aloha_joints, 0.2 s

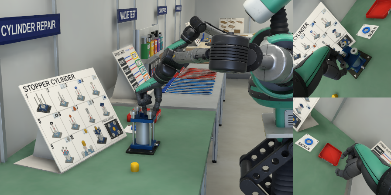R joints 55 78 -29 128 71 -85 43, 447 -288 231, 0 0 -100, 100 -1 0, 23, tips 15 20 124, 15 73 125, 6 44 75, -10 40 66, -22 39 60. L joints 122 60 -116 126 72 -53 49, 462 132 145, -1 0 -100, -91 41 1, 8, tips 14 -31 124, 16 -64 125, 7 -43 65, -9 -41 57, -21 -40 52. Torso joints 270. Base. Camera 178 1563 525, 20 -96 -22, -98 -20 0
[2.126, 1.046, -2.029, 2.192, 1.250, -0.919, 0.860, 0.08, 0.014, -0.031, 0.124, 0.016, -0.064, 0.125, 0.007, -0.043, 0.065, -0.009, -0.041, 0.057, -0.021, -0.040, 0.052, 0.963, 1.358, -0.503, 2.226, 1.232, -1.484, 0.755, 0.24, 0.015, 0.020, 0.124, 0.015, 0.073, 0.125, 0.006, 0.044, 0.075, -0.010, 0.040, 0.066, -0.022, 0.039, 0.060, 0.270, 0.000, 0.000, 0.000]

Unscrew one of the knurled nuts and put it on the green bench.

[2.110, 0.921, -1.997, 2.226, 1.084, -1.216, 1.453, 0.00, 0.017, -0.047, 0.119, 0.018, -0.048, 0.119, 0.007, -0.044, 0.063, -0.010, -0.041, 0.057, -0.021, -0.040, 0.052, 0.962, 1.357, -0.504, 2.225, 1.231, -1.483, 0.754, 0.24, 0.015, 0.020, 0.124, 0.015, 0.072, 0.125, 0.007, 0.044, 0.074, -0.010, 0.040, 0.066, -0.021, 0.039, 0.060, 0.270, 0.000, 0.000, 0.000]
